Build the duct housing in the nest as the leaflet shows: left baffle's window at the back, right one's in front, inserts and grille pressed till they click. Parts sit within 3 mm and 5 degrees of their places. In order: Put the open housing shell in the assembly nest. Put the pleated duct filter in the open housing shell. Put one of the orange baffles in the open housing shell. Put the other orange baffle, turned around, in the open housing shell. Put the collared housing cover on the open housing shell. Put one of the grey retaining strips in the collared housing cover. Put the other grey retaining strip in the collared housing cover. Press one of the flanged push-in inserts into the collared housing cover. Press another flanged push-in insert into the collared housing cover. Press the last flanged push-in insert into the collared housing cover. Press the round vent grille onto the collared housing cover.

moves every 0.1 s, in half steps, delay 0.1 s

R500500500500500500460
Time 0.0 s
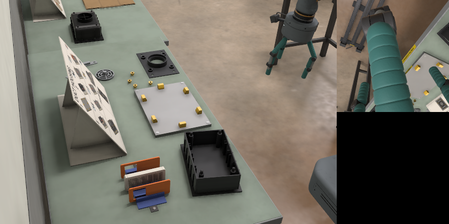C537 R601686556489599505500505400128e636596502

R495504497501492502460
R486508494501480502460
R474512489504466505460
R462512484506450507460
R457512479507440508460
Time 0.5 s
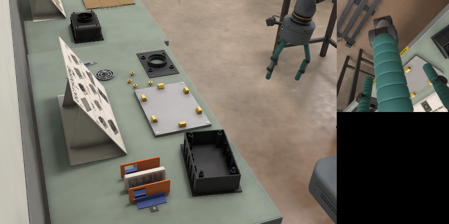C537 R597688554486599504519507402104e636596502

R452512478509436510460
R453512480510438512460
R453512480512438511460
R455510480513438511460
R454510478513438511467
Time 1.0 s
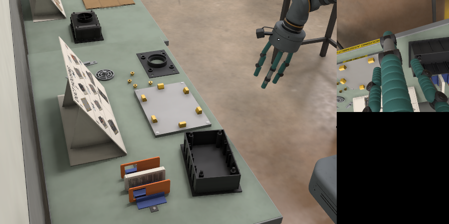C537 R583691548474597502573521435054e635597502

R454512478514438513500
R452512478516438512500
R453512480518440513500
R453512480520440513500
R454512478520440513500
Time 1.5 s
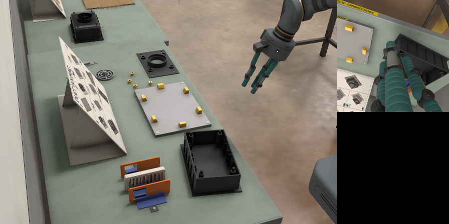C537 R570695542464593499593536490030e633599503

R454512478523440514500
R455512480523442514500
R455514480525442514500
R453514480527442515500
R453514480527442515500
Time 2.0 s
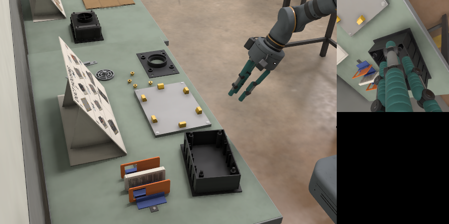C537 R559698536454589497580542543030e630601505

R452516478527444515500
R453518480530446516500
R455520480532446516500
R454520478534444515500
R452524478534446517500
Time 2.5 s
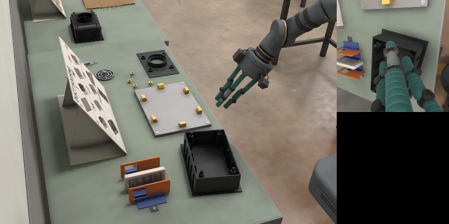C537 R546703531445583495540532586030e626606506

R453528480534448517500
R457536479534450517500
R459542481532454516500
R469542486525466514500
R481538493515482508500
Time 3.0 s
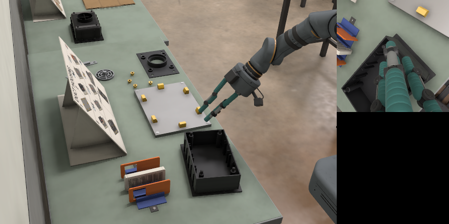C537 R534713525437577492493505600030e621618507

R493526498507492504500
hold
hold
hold
R498502501
R495518504
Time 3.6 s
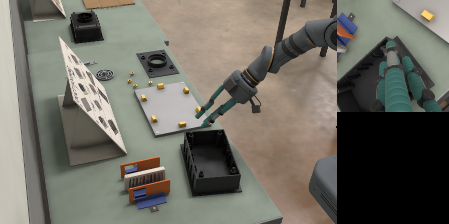C537 R533717525435576492487500599030e620624507

R493536504499500502500
R495546504
R499544502
R500542500
R500544500
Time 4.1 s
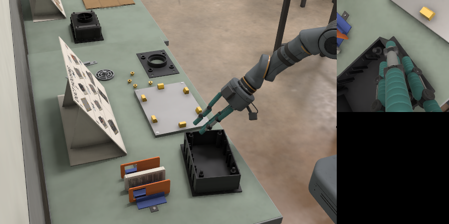C537 R531726525434575491487501599030e618632508

R500540500
R501532502
R500516500
hold
hold
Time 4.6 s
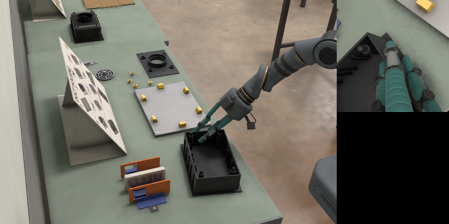C537 R531735525434575491487500599030e617639509

R502502499500500500470
hold
R500500500
hold
hold
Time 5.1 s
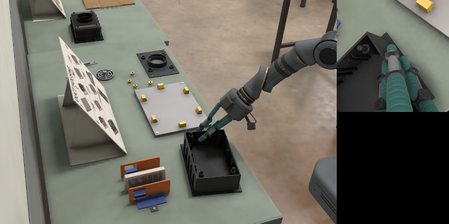C537 R531735525434575491487500599011e617639509

hold
hold
hold
hold
hold
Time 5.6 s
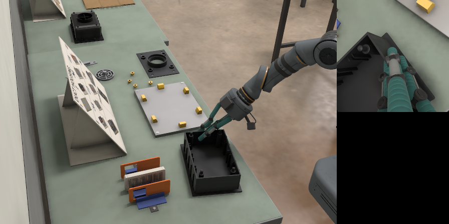C537 R531735525434575491487500599009e617639509

R500488500
R499474502
R484456511499494498500
R467442522498486499500
R451448533498480499500
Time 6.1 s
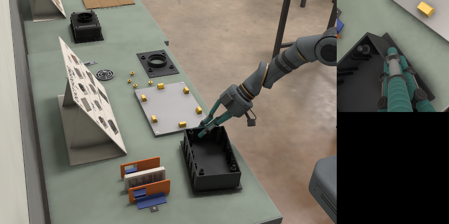C537 R530730526434575491486499599009e616635509

R444460537500478500500
R456476527500484500500
R472486518500490500500
R486494508
hold
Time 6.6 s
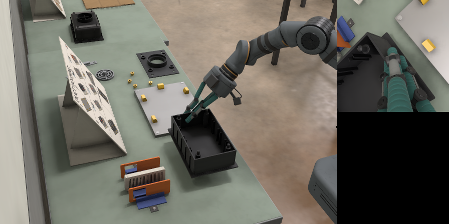C537 R519721534438576480469500595009e606634519

hold
hold
R502498499496500499500
B506500500
B517500500
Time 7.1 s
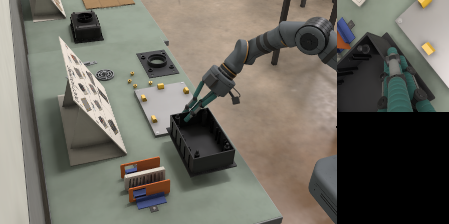C537 R518721534438576480469499595009e606634519

B530499500
B541499500
B550500500
B557499500
B562499500
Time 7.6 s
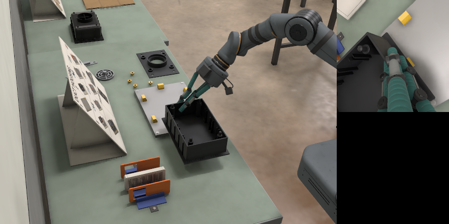C537 R513721550438575480469500595009e600634536

B565499500
B565499499
B563499499
B558499500
B552500500
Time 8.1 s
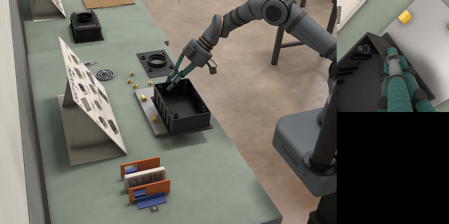C537 R501721587438575480469500595009e588634575

B542500500
B532499500
B521499500
B509500500
hold
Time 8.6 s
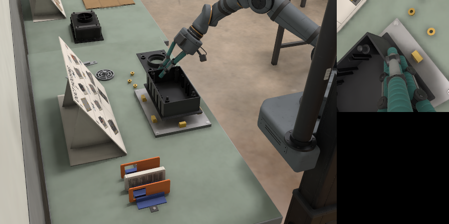C537 R496721604438575479469500595009e583634589

hold
hold
hold
hold
hold
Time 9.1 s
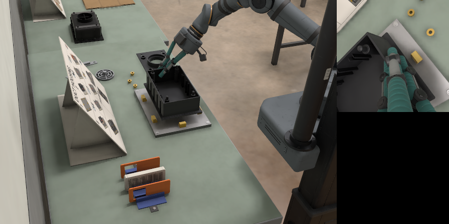C537 R496721604438575480469500595009e583634589

hold
hold
hold
R499514502496500499500
R497528503494500500500
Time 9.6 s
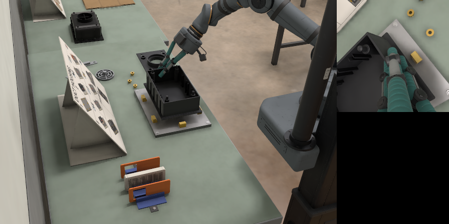C537 R496721604438575480469500595009e583634589

R497530503
R498522501
R502518499498500501500
R501520498
R500520500
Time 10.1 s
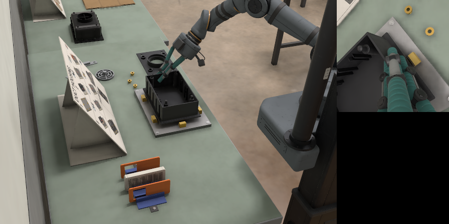C537 R495728604437575478469502595009e581640591

R502518499
hold
hold
R500502500500500500519
hold
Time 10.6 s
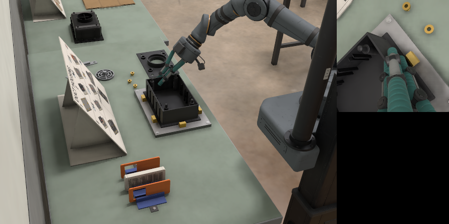C537 R495731604437575478469501595009e581643591

hold
hold
hold
hold
hold
hold
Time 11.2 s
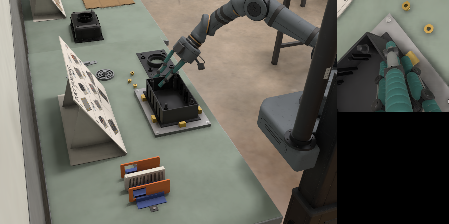C537 R495732604437575478469501595028e581643591

R500478500
R500454500
R502432499
R501424496500500500514
R499426482
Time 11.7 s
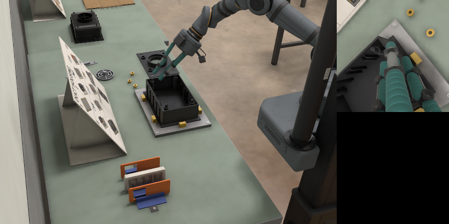C537 R495721604437574479469501595028e582637590

R495438460
R490450430
R489462405
R490472393
R489480389
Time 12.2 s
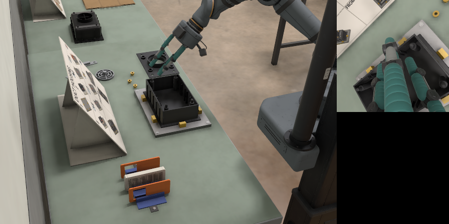C537 R493706584437575479469501595042e586621577

R486488387
R487492389
R488496387500498500500
R488498387
R488500387
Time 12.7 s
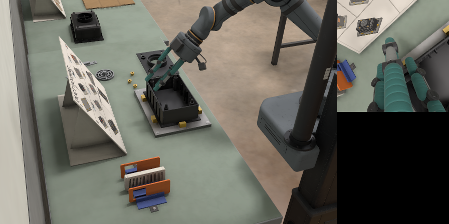C537 R490704554437575479469501595042e585616560

R488504387
R488506387
R488506387
R487508389
R486512387
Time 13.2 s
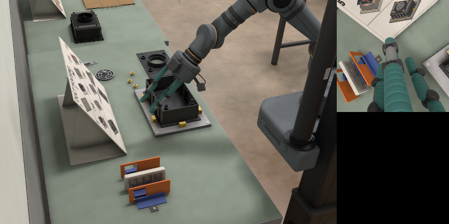C537 R487705523437575478469501595042e581615545

R487514389502500499500
R488516387
R486518387
R487522391
R490528395
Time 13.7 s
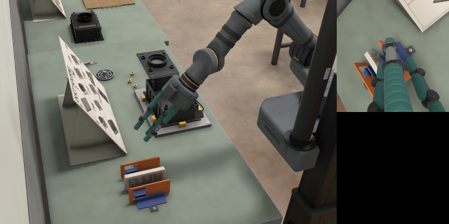C537 R484710493437575479469500595042e569615528

R491534405
R493534431
R495530462
R500516485
hold
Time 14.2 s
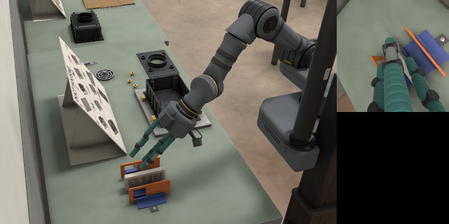C537 R482718477437575480469500595042e563621516

hold
hold
R498518501e502520501
R498538501e499536498
R500550500502498499500e499546496
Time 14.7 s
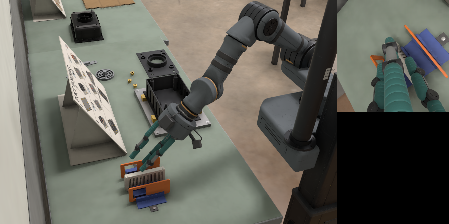C537 R482721477437575479469500595042e563622516

R500550500
R500548500
R500540500498500501500
R500524500
R500508500
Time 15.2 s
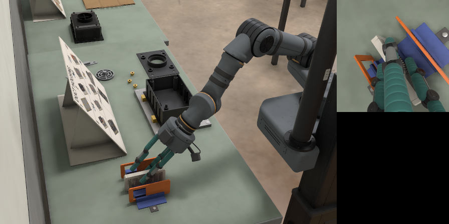C537 R482733477438575479468500595042e563635515

hold
R500500500500500500470
hold
hold
hold
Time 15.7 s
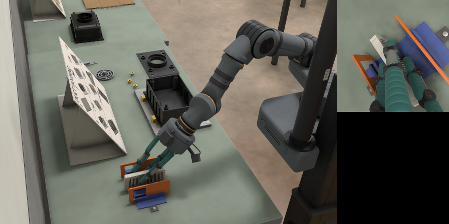C537 R482733477438575479468500595026e563635515

hold
hold
hold
hold
hold
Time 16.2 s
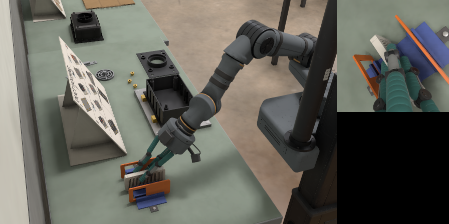C537 R482733477437575479468500595021e563635515

hold
R500474500
R501446504
R504428515
R506424529
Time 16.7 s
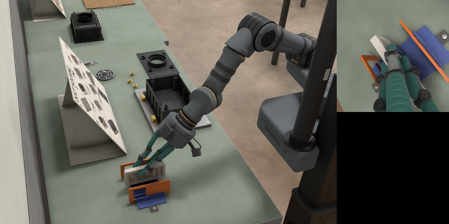C537 R482726478437575479468500595021e563630516

R511428553
R517438574
R522450589
R522460598
R523468600
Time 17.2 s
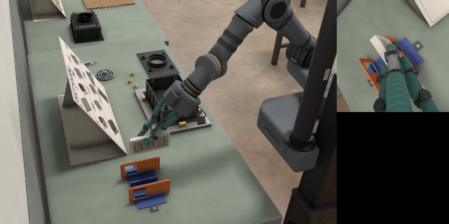C537 R486709495437575479468500595021e571614528

R523474602
R523478602
R523482600
R523486602e539492549
R523488600e532494547
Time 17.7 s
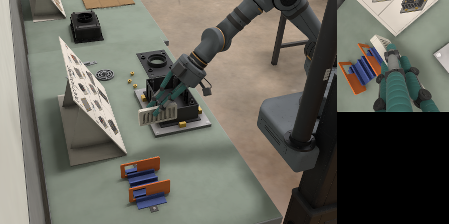C537 R492703523437575479468500595021e584611544

R522492604e528498548
R524496603e528506546
R524496603
R524500603
R521502602
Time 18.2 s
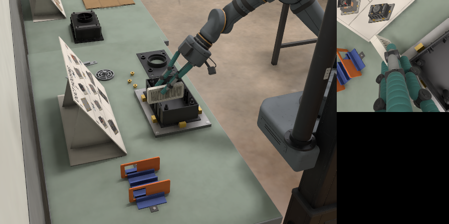C537 R499701553437575479468500595021e593612559

R521506602
R522514598500502500500
R519518588
R514522563502502499500
R509522537
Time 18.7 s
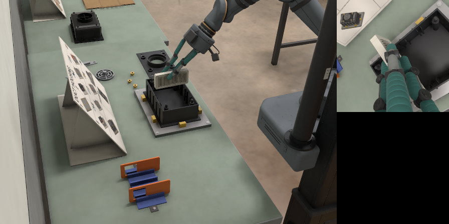C537 R504704576437575479469500595021e595616569

R503516516
hold
hold
hold
R497520497499500502500
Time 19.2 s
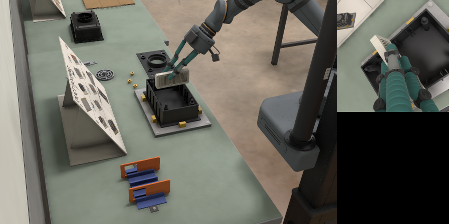C537 R504706579437575480469500595021e595618572

R495542497497500503500
R496546499497500503500
R500542500
R502542499
R499542498
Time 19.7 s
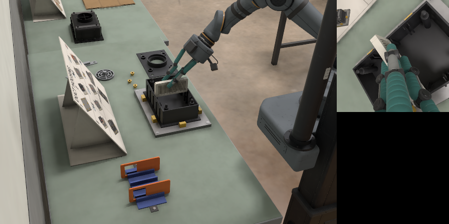C537 R504718579436574479469501595021e592626574

R499542498
R500542500
R500538500
R500532500
R502520499
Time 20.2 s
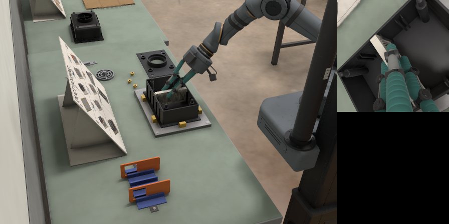C537 R503728579436574479469501595021e590633574

hold
hold
hold
R500500500500500500519
hold
hold
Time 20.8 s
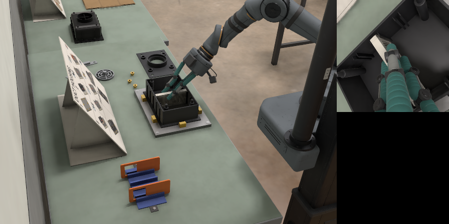C537 R504729579436574479469500595023e590635574

hold
hold
hold
hold
hold
R500472500
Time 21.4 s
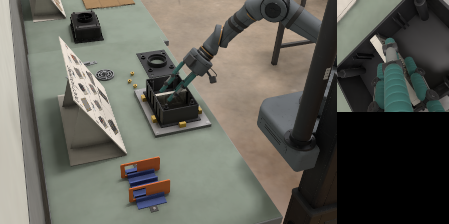C537 R504729579436574479469500595040e590635574

R500444500
R500422500
R501418496499500498490
R498438480
R494462456
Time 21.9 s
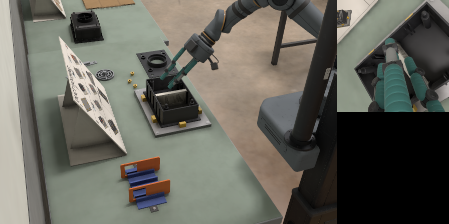C537 R504712578436574479469500595037e593624573

R487478425
R484484401
R485490390501498498500
R485492390
R483496390
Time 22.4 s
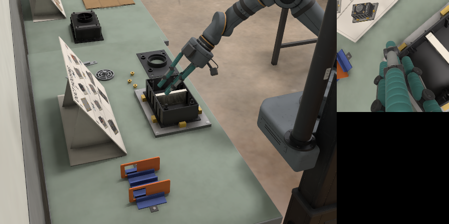C537 R500707555437575479469500595030e593617561

R483498392499500498500
R485500390501500498500
R483500390
R485502390
R485504390499500498500
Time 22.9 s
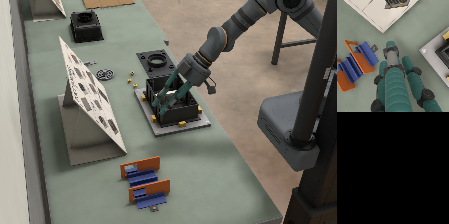C537 R496707522438576480469500595030e587614543

R485506390
R480508389501500498500
R483510390
R485512390
R485516392501500498500e455510432
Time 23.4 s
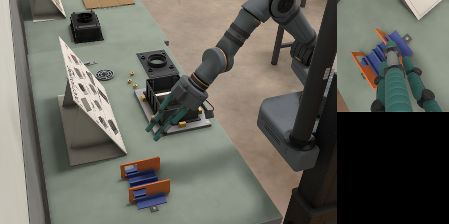C537 R492709495440577480469500595030e576611531

R485518390e451514425
R486524394e457518425
R485532404e468528432
R491532432500500500500e474532447
R497528461
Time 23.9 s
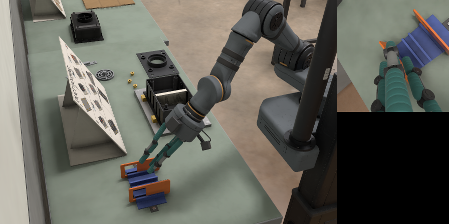C537 R488716468441578481469500595030e564616512

R498516486
R499506498
R500500500
hold
R499502498
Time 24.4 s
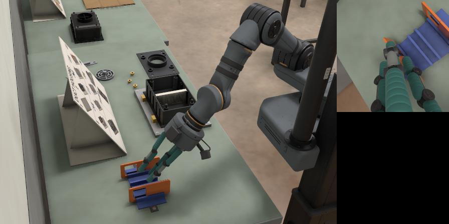C537 R488720465441578481469500595030e562620508

R499518498500498500500
R499534498
R500544500
R502548499
R502546499
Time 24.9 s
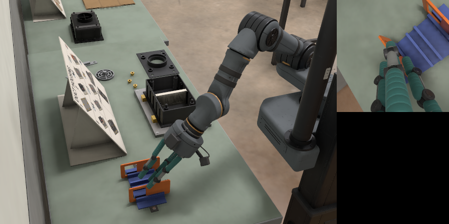C537 R488729465441578481469500595030e562627506

R500538500
R500522500
hold
hold
R500500500500498500470
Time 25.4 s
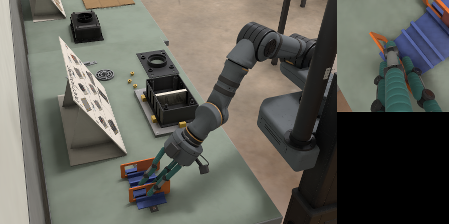C537 R488734464441578480468500595030e562632506

hold
R500500500500500500500
R500500500
hold
hold
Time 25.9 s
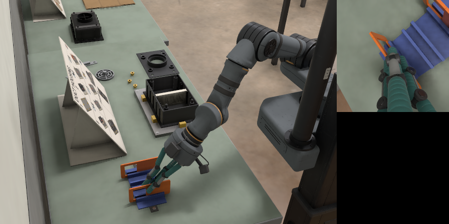C537 R488734464441578480468500595009e562632506

hold
hold
hold
hold
R500472500
